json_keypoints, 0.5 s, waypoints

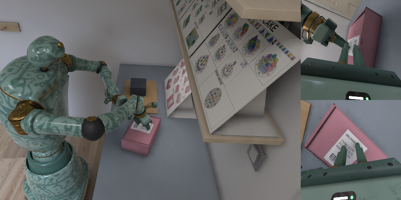R 618 -44 91, 28 20 -94, 59 -80 1, 26. L 520 14 106, 57 -80 -19, -23 7 -97, 14. Base. Camera 584 -935 993, 4 78 -62, 100 0 6
{"right": {"points": [583.6, -67.2, 204.1, 604.2, -25.5, 91.2, 631.3, -62.1, 91.8]}, "left": {"points": [452.2, 110.3, 129.2, 516.3, 15.3, 89.7, 524.3, 13.0, 122.8]}, "base": [0.0, 0.0, 0.000]}

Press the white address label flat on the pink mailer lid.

{"right": {"points": [556.5, -57.5, 224.3, 576.8, -15.2, 111.5, 603.9, -51.9, 111.8]}, "left": {"points": [458.6, 191.4, 166.9, 517.1, 97.4, 105.8, 535.7, 92.5, 183.2]}, "base": [0.0, 0.1, 0.001]}
